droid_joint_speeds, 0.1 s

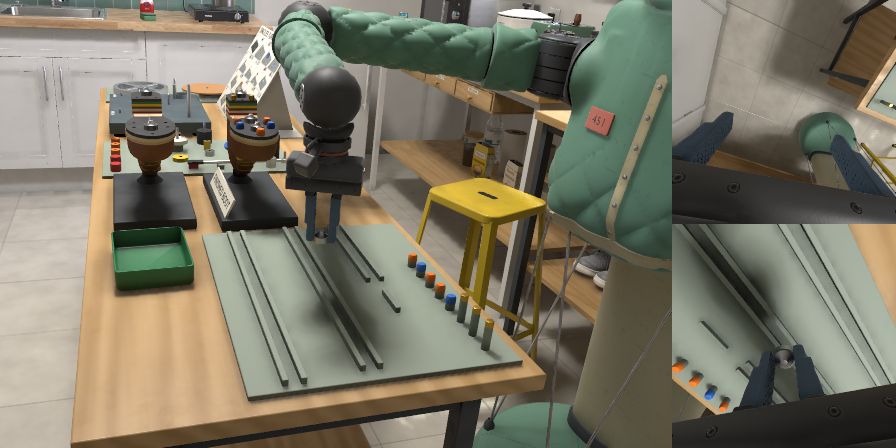R joints 95 32 -96 107 -87 85 17, 726 -26 907, 0 1 -100, 84 -54 0, 22. L joints 4 111 11 114 115 -95 26, 564 562 1157, 0 0 -100, 0 -100 0, 110. Torso joints 563. Base. Camera 1142 788 1306, -44 -81 -39, -89 45 7

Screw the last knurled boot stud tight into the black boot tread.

[0.08, 0.31, 0.07, -0.07, 0.06, 0.20, -1.64, 0.88, 0.00, 0.00, 0.00, -0.01, 0.00, 0.00, 0.00, 0.00, -0.005, 0.000, 0.000, 0.00]
